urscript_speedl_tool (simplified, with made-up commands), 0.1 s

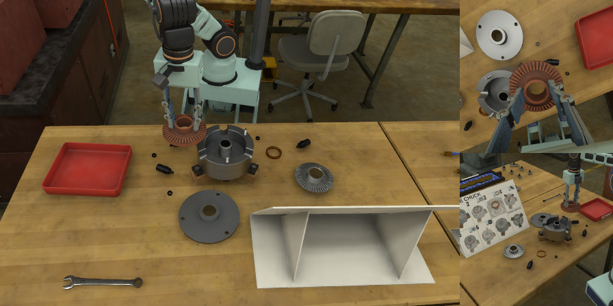R -87 522 599, 1 100 0, -99 1 11, 49. Base. Camera 1583, 4 73 69, 100 -6 0

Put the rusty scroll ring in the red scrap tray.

speedl(in_tool([0.064, 0.224, 0.011, -0.03, 0.00, 0.37]), a=5)
rq_move(182)
set_base([0.000, 0.000, 0.00])
